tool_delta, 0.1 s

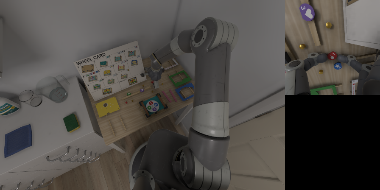R 83 853 566, -2 100 8, -24 -8 97, 28, tips 0 -27 158, 30 124 157, 0 24 160, -30 123 159. Base. Head 20 62. Camera 860, 0 88 47, 100 0 0

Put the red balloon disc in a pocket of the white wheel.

R500500501500500500493t500506500m500495500r500502498 B500500500
